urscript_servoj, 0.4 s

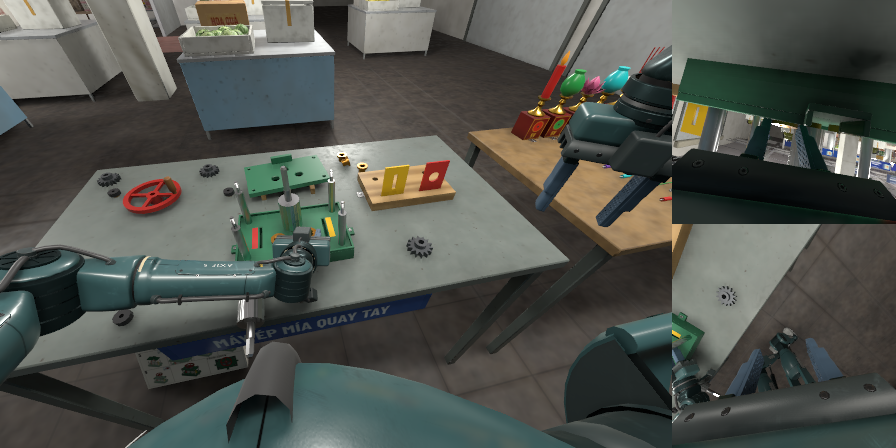R joints 134 88 -106 124 -71 113 -103, 298 -378 1077, -1 0 -100, -62 -79 1, 60. L joints 70 15 -105 99 0 -71 98, 533 -36 853, 87 -21 -45, 24 97 1, 34. Torso joints 371. Base. Head -12 45. Camera 109 -16 1302, 70 -14 -70, -20 -98 0
servoj([2.3450, 1.5307, -1.8474, 2.1566, -1.2457, 1.9718, -1.7903]) # right
rq_move(116) # right
servoj([1.2177, 0.2683, -1.8337, 1.7321, -0.0025, -1.2402, 1.7151]) # left
rq_move(176) # left
set_torso([0.371])
set_base([0.000, 0.000, 0.0000])
set_head([-0.2017, 0.7803])

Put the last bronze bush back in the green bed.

servoj([1.2175, 0.2679, -1.8311, 1.7332, 0.0015, -1.2395, 1.7126]) # left
rq_move(148) # left
set_base([0.000, 0.000, 0.0001])
